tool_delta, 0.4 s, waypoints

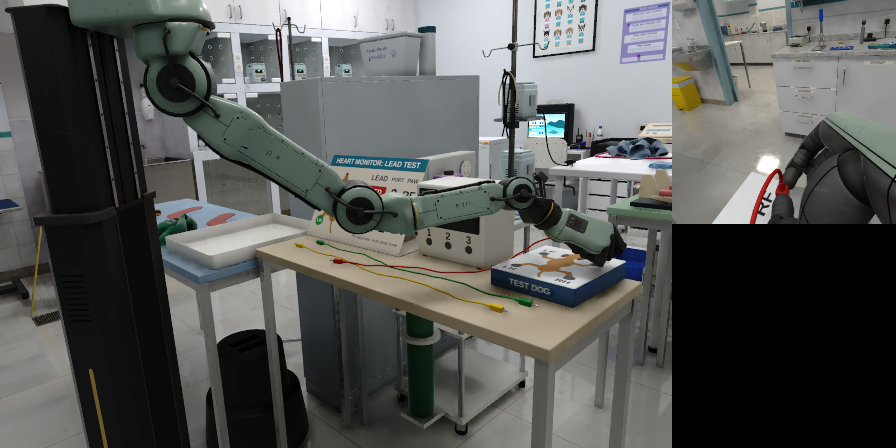R 573 366 1057, 46 76 46, 72 -1 -69, 1, tips 23 41 129, 24 68 131, 8 54 75, -14 52 67. Base. Camera 436, -1 24 97, 100 6 0

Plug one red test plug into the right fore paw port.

R499500500500500500499t502520489i504481488m500500500r500500500 B500500500
